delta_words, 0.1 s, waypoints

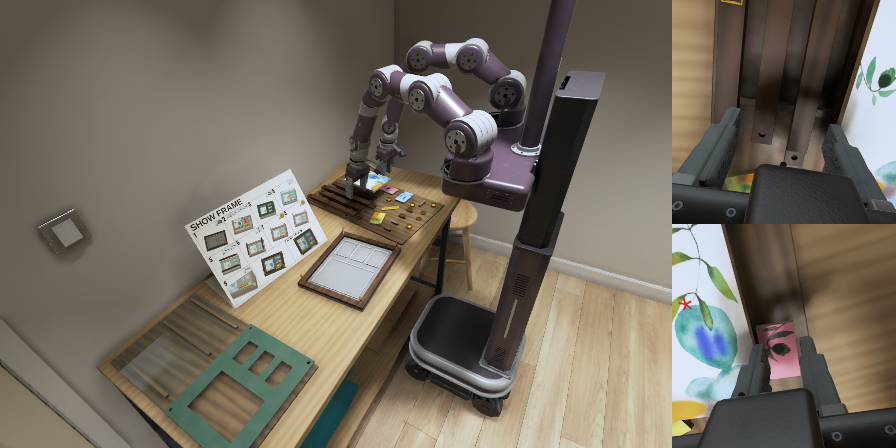R 144 778 1391, -8 99 9, 69 -1 73, 29. L 11 778 1254, -11 99 9, 69 1 73, 75. Base. Camera 870, -6 60 80, 100 9 0

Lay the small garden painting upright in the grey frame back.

R right 3 near 22 tipnear 1 tipleft 1 open 3 L right 8 near 16 tipright 1 open 3 B500500500
